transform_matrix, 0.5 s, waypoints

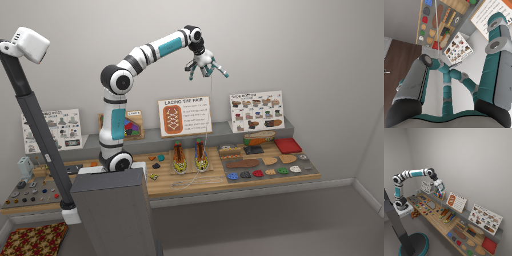R 421 -483 753, 32 -38 -87, 81 -37 46, 0, tips 0 -10 134, 101 -33 138, 7 8 133, -3 2 135, -101 -33 138. Base. Camera -833 -279 1203, 85 -6 -53, -10 -99 -5
matrix: 0.497 0.805 0.324 0.421 0.849 -0.372 -0.376 -0.483 -0.182 0.462 -0.868 0.753; gripper: 0.000; thumb: 0.000 -0.010 0.134; index: 0.101 -0.033 0.138; middle: 0.007 0.008 0.133; ring: -0.003 0.002 0.135; little: -0.101 -0.033 0.138
base: 0.000 0.000 0.000

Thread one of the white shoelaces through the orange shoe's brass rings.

thumb: 0.000 -0.006 0.131; index: 0.101 -0.033 0.139; middle: 0.004 0.006 0.131; ring: -0.001 0.001 0.133; little: -0.101 -0.033 0.139
